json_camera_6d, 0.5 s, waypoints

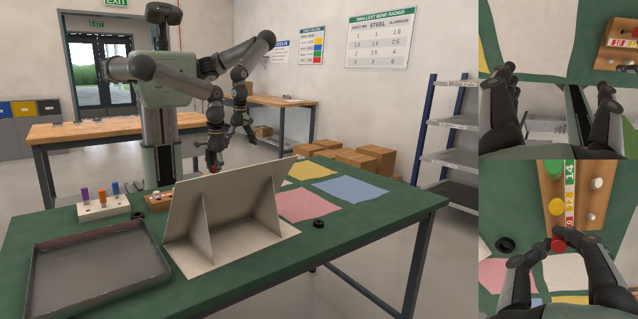R -101 39 1266, -2 95 31, -51 -27 81, 18, tips 0 -17 145, 23 0 144, 0 18 147, -23 78 145. L 3 -79 1399, 0 95 30, -86 15 -48, 126, tips 0 76 145, 23 -74 147, 0 -74 147, -23 -74 147. Base. Camera 537, 0 -95 -30
{"right": {"position": [-0.101, 0.039, 1.266], "rotation": [-0.858, 0.144, -0.494, -0.514, -0.273, 0.813], "gripper": 0.018, "thumb": [0.000, -0.017, 0.145], "index": [0.023, 0.000, 0.144], "middle": [0.000, 0.018, 0.147], "ring": [-0.023, 0.078, 0.145]}, "left": {"position": [0.003, -0.079, 1.399], "rotation": [0.504, 0.259, -0.824, -0.864, 0.152, -0.481], "gripper": 0.126, "thumb": [0.000, 0.076, 0.145], "index": [0.023, -0.074, 0.147], "middle": [0.000, -0.074, 0.147], "ring": [-0.023, -0.074, 0.147]}, "base": [0.000, 0.000, 0.000]}

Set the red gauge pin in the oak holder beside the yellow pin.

{"right": {"position": [-0.101, 0.041, 1.266], "rotation": [-0.854, 0.130, -0.504, -0.520, -0.276, 0.808], "gripper": 0.004, "thumb": [0.000, -0.008, 0.142], "index": [0.023, 0.001, 0.144], "middle": [0.000, 0.003, 0.141], "ring": [-0.023, 0.078, 0.145]}, "left": {"position": [0.002, -0.079, 1.398], "rotation": [0.504, 0.258, -0.824, -0.864, 0.153, -0.480], "gripper": 0.126, "thumb": [0.000, 0.076, 0.145], "index": [0.023, -0.074, 0.147], "middle": [0.000, -0.074, 0.147], "ring": [-0.023, -0.074, 0.147]}, "base": [0.000, 0.000, 0.000]}
